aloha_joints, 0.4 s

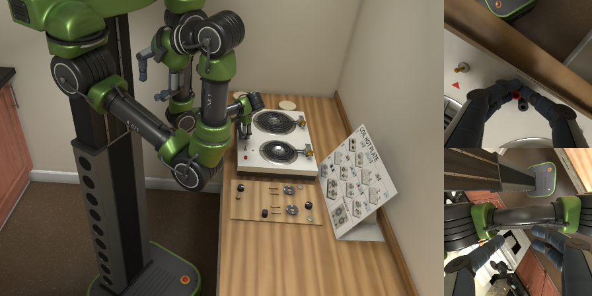R joints -1 61 119 -1 112 1, 303 -214 1597, -47 -1 -88, 88 0 -47, 40, tips 0 -29 145, 12 28 146, -12 28 146. L joints 61 -8 102 -40 -90 -94, 181 545 947, 0 0 -100, -85 53 0, 3, tips 0 11 145, 12 -4 145, -12 -14 147. Torso joints 825. Base. Camera 830 -824 2049, -38 69 -62, 85 52 6
[1.067, -0.147, 1.773, -0.692, -1.575, -1.646, 0.03, 0.000, 0.011, 0.145, 0.012, -0.004, 0.145, -0.012, -0.014, 0.147, -0.021, 1.070, 2.068, -0.014, 1.961, 0.010, 0.32, 0.000, -0.029, 0.145, 0.012, 0.028, 0.146, -0.012, 0.028, 0.146, 0.825, 0.000, 0.000, 0.000]

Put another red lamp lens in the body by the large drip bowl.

[1.097, -0.057, 1.767, -0.663, -1.805, -1.583, 0.00, 0.000, 0.007, 0.144, 0.012, -0.005, 0.145, -0.012, -0.006, 0.145, -0.022, 1.070, 2.068, -0.015, 1.962, 0.010, 0.32, 0.000, -0.029, 0.145, 0.012, 0.028, 0.146, -0.012, 0.028, 0.146, 0.825, 0.000, 0.000, 0.000]
